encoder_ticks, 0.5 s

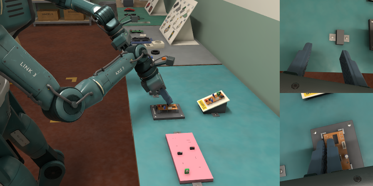R joints 32 -1 -41 78 -5 -80 -131, 570 -36 46, 56 -8 -83, -14 -99 0, 5. L joints 63 53 -82 116 -140 62 56, 502 170 133, 57 -17 -81, -28 -96 1, 50. Torso joints 451. Base. Camera 279 -791 494, 21 86 -46, 97 -23 1
2410,2037,1584,2934,1986,1141,553,5,2761,2646,1117,3369,454,2749,2687,50,451,0,0,2048

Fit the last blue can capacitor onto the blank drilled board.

2409,2036,1583,2925,1984,1149,557,20,2761,2645,1116,3367,454,2748,2686,50,451,0,0,2048
